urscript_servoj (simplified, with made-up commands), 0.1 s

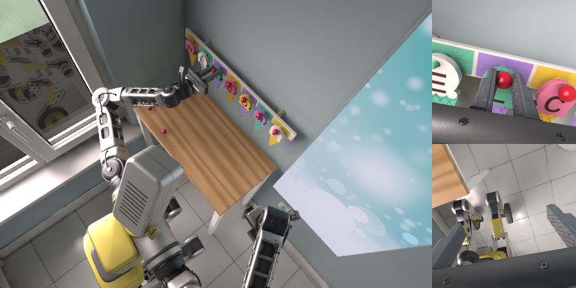R joints -11 141 46 94 145 -105 39, 330 -233 287, 0 0 -100, 0 -100 0, 110. L joints 113 75 -87 118 32 -55 66, 544 351 310, 99 12 0, 12 -99 0, 22. Torso joints 158. Base. Camera 98 -226 1178, 29 32 -90, 84 -54 8
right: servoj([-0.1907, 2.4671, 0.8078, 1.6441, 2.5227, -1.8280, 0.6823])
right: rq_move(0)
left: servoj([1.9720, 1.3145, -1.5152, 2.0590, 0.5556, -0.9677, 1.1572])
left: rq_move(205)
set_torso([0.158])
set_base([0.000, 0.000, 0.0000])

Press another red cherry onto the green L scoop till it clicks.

right: servoj([-0.1912, 2.4674, 0.8079, 1.6433, 2.5227, -1.8282, 0.6820])
left: servoj([1.9701, 1.3157, -1.5159, 2.0604, 0.5528, -0.9668, 1.1595])
left: rq_move(179)
